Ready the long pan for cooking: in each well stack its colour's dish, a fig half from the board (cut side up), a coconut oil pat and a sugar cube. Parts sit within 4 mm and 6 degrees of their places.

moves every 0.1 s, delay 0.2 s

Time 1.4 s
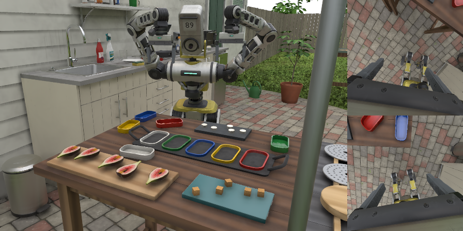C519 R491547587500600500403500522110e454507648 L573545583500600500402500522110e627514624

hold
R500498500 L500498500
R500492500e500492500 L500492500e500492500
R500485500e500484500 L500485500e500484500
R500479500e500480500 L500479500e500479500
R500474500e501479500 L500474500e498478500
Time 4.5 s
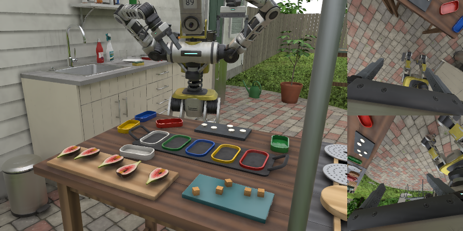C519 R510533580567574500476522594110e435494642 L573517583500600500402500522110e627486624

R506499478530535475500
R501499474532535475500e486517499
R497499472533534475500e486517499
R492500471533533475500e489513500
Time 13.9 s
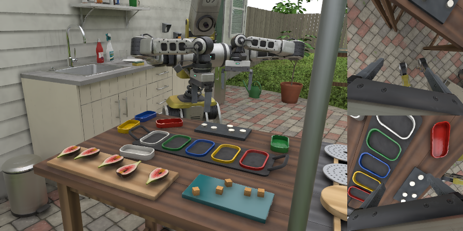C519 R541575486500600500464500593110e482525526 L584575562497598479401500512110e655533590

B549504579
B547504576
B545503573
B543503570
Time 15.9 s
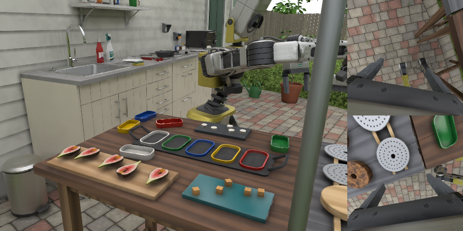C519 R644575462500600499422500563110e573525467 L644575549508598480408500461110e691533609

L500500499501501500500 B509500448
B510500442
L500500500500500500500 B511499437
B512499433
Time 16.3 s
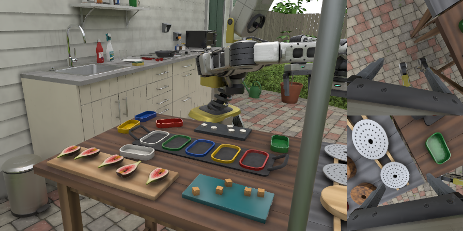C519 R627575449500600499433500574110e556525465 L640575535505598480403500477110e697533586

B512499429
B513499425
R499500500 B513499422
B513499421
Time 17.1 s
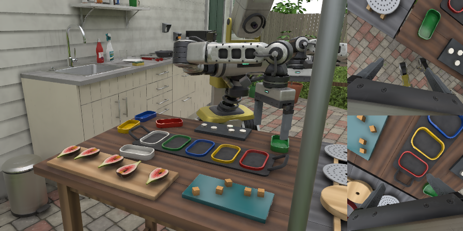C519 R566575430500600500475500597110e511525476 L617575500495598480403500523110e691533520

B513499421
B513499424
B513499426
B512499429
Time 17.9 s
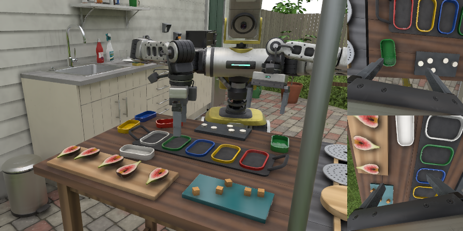C519 R503575440500600500522500597110e476525505 L581575479487598484424500565110e657533466

B507500456
B506500463
R501499500500499500500 B505500470
L501500500 B504500477
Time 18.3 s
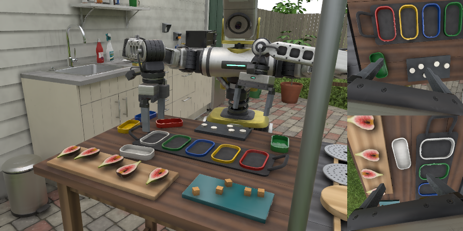C519 R487575448500600500535500594110e468525517 L569575477485598486433500574110e642533452

R501500499 B503500484
B502500492
hold
hold
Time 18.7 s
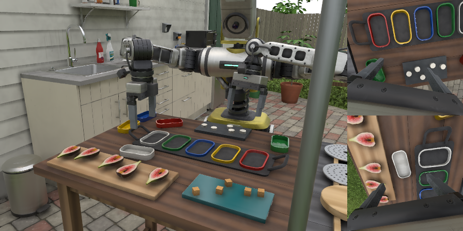C519 R482575451500600500538500593110e466525521 L566575476484598487436500577110e636533448

hold
R500500500
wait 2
R500501500 L496501503500504500500
R499503500500500500460 L490502508499510501460
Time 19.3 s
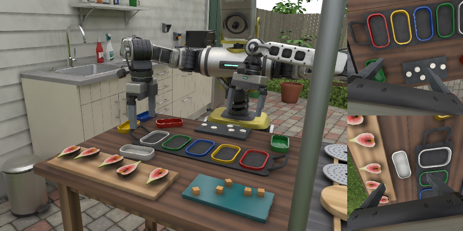C519 R483575451500600500538500593110e466525521 L566575476484598487436500577110e636533448

R497506500 L481504515498519503460
R497508501500499500500 L474506522498528504460
R496509501 L467507528499535504460
R496510500500499500500 L463508532499539505460
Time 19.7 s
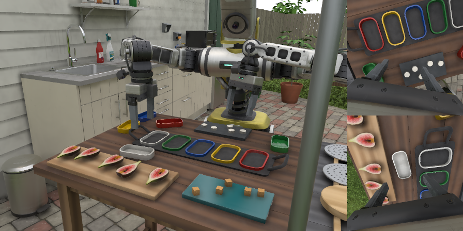C519 R482577451500600500538500593070e466527521 L560577481479597489454500589070e629535447

R496511500 L462509533499540506480
R496511500500499500500 L463509534500540506500
R496511500 L463508535502541506500
R496511500500499500500 L464508534503541506500
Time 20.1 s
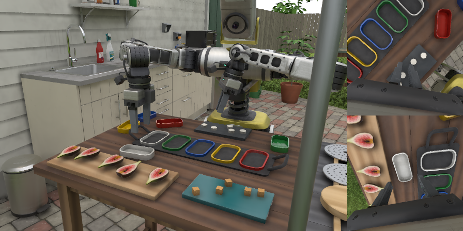C519 R480582451500600500536500593070e465529521 L544580495469595503512500599017e613541447

R496511500 L465508534503541505500
R496511501500499500500 L466508535503541505500
R495510501500499500500 L468511533504539504500
R496509500500499500500 L471513529505535503500
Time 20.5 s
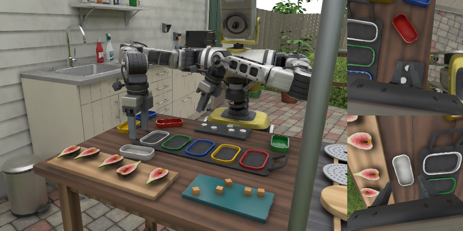C519 R479586451500600500535500594070e464531522 L528584511472592527568500573017e596548452

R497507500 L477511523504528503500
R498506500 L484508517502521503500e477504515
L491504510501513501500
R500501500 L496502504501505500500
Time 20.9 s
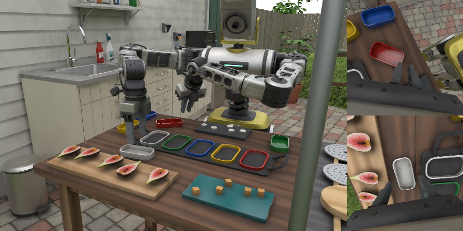C519 R477590451500600500534500594070e463533522 L516589523486589544595499532017e582554460

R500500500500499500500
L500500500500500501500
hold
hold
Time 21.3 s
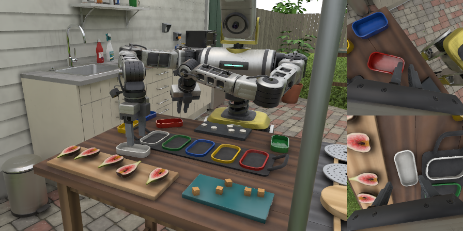C519 R477591451500600500533500594070e463533522 L515590525489588546597500524017e581554461

hold
R497502504 L500502499500501500500
R493505509 L500505499
R490510511 L500510500500501500500
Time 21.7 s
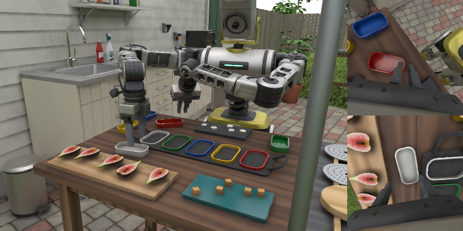C519 R476591453500600500533500594070e463533523 L515591525489588546597500523017e581554461

R490513510 L500513500500501500500
R493516507 L500516499500501500500
R496518505e497504504 L500518500
R497514503 L500514500
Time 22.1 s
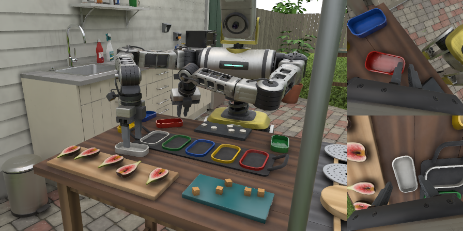C519 R472598456500600500533500594070e460536527 L515597525489588546598500522017e581557461

R498508502 L500508500
R500504500 L500504500
R500502500500500500484 L500502500500500500483
hold
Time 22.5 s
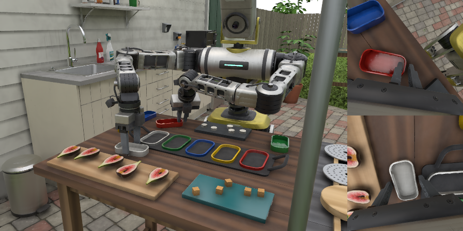C519 R472601457500600500533500594070e459537527 L515600525489588546598500522017e582559462

hold
hold
R500500500500500500496
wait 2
R500495500 L500494500
R501488501500499500500 L501487499
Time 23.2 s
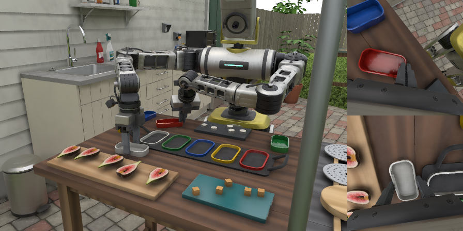C519 R472601457500600500533500594057e459537528 L515600525490588546598500522003e582560462

R502479502500496500500 L506480493500498500500
R504474505500491500500 L513475484500495500500
R507473509500485500500 L523474472500491500500
R509476513500479500500 L531477462500487500500
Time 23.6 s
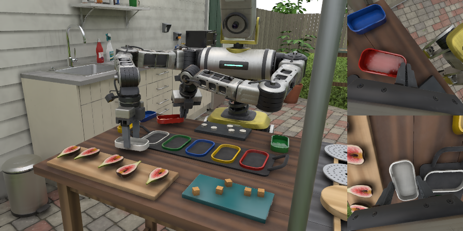C519 R472593458500600500526500597057e459534529 L517592521488588546597500526003e585556459

R511484515500475500500 L536484456500485500500
R512491516501473500500e495494511 L540492453500484499500e561495480
R512496517501472500500e495496511 L541498451500483499500e566497486
R512499517500473500500e495499511 L541499450500483500500e567500494
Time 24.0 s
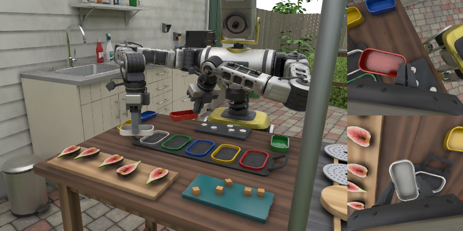C519 R477586465500600500490500599057e457531534 L533585502478588541588500547003e608553449

R512500517500473499500 L541500450500484500500e565501501
R511501517501473500500 L540501450500484500500e563500507
R512503517501472500500 L540501450500483500500e560497512
R512506517500472500500 L541502451500483499500e556497516
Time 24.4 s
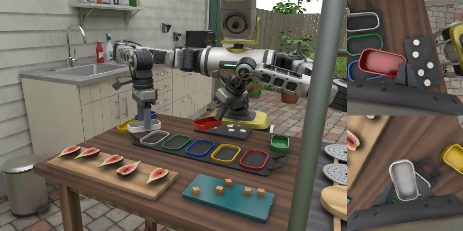C519 R482585472500600500450500586057e454531539 L551585480468588535574500568003e638553448

R511510516500474500500 L539506453500484499500e547498518
R510512515500476500500 L535511456500486500500e540499519
R508511512501481499500 L528513465500488500500
R506508508501487499500 L521513475499491500500
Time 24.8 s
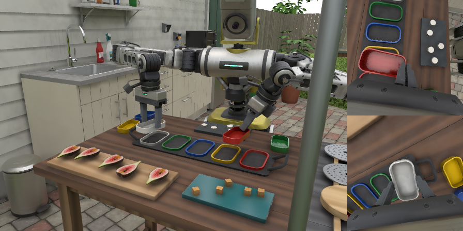C519 R487590479499600500419500559057e453533543 L568587459461588526555500583003e659552456

R503505505500492500500 L512509485499495500500
R501502502 L505504493
R501501500500499500500
R500500500
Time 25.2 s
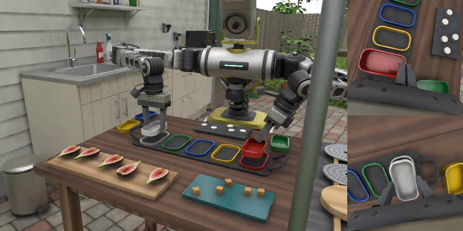C519 R489592482500600500412500547057e452534544 L574591452458588522548500588003e665553460

hold
hold
hold
R500506500 L500506500500499500500
R500512500 L500512500
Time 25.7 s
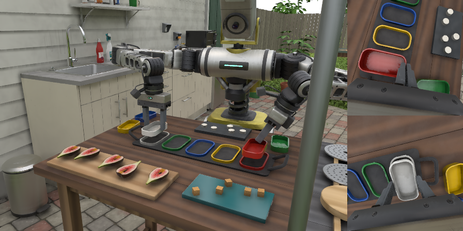C519 R489592482500600500412500547057e452534544 L574592452458588522547500588003e665553460

R500514500 L500514500500499500500
R500514500 L500513500
R500510500 L501510500500499500500
R500506500 L500506500
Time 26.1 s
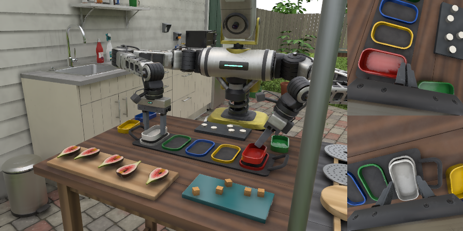C519 R489598482500600500412500547057e452537543 L574598452458588522546500589003e666555460

L500502500
R500501500500500500510 L500501500500500500510
R500500500500500500509
R500499500 L500500500
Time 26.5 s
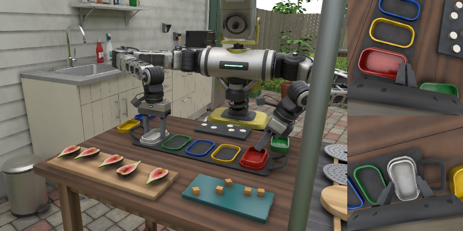C519 R489600482500600500412500547067e452537543 L574599452458588521546500589013e666555461

R500494500 L500494500
R499488499 L498487499500499500500
R492481496498499501500 L490480495500495500500
R483476490497499502500 L479476489500489501500
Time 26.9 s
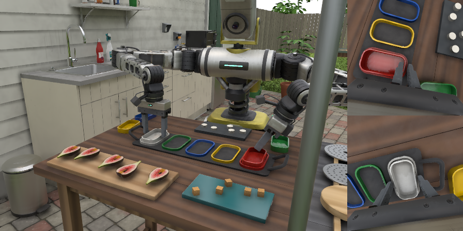C519 R489597482500600500412500547066e452536543 L574596451458588521545500589013e666554460

R471476483496499502500e500489504 L463477480501481501500
R461481477494499503485 L450481472501474502539
R454489472493498504500 L442489468500470502500e454494479
R451495470492498504500 L438496465500467502500
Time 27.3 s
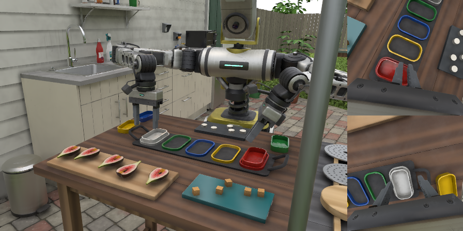C519 R477587475497600493411500546064e452533545 L558586443452587510519500598027e654553453

R450499469492498504500 L437499463499466503500
R449500469492498504500 L437500463499465503500
R449500469492498504500e503503491 L438500463498465503500
R450500469491498504500e505500487 L439500464498466502500
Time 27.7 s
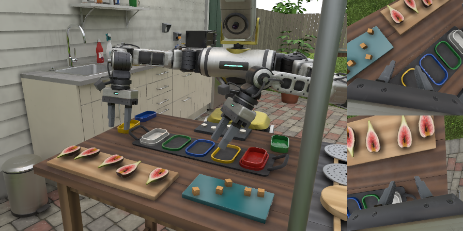C519 R452586460491598480409500543051e452534543 L527585426452586481462499593052e628551447

R455500472492498504500e506502486 L445500468498469502500
R460499475493498504500 L452501471498472502500
R467500479494498503500 L460499475498476502500
R473501483495499502500 L468500481498481501500
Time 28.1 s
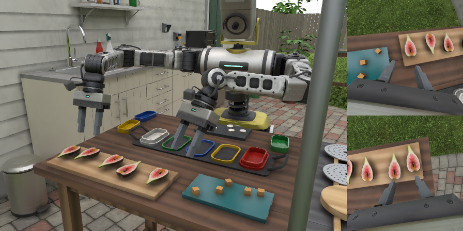C519 R432585448487594470408500540051e455535536 L504585412463584460426499567052e597547451

R483500488497500502500 L480500487498488500500
R492499494498500501500 L491501493499494500500
R498500497
L499500499
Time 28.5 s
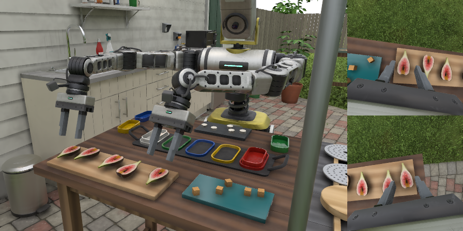C519 R426585444486593466408500539051e457537531 L497585408470583454416500554052e580545461

hold
hold
hold
R500508500 L500509500499498500500
R500517499500501500500 L499517500500497500500
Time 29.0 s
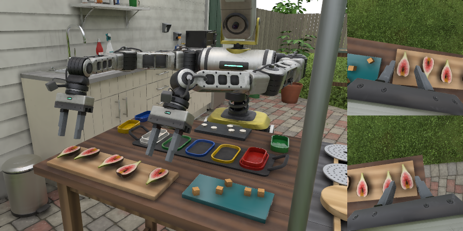C519 R426585444486593466408500539051e457537531 L496585408470583453416500554052e579545461

R500521499 L498521500500497500500
R500519499 L499519500
R500513500 L500514500500499500500
R500508500500500500497 L500509500500499500497
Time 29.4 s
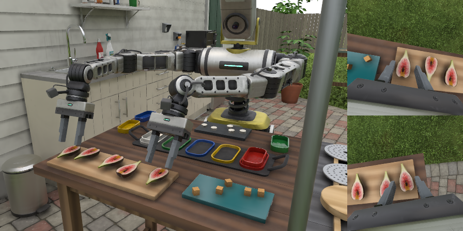C519 R426593444485593466408500540051e457541531 L496592408472583452414500551052e578549462

R500504500 L500504500
R500502500500501500497 L500502500500500500497
hold
R500500500500500500497 L500500500500500500497
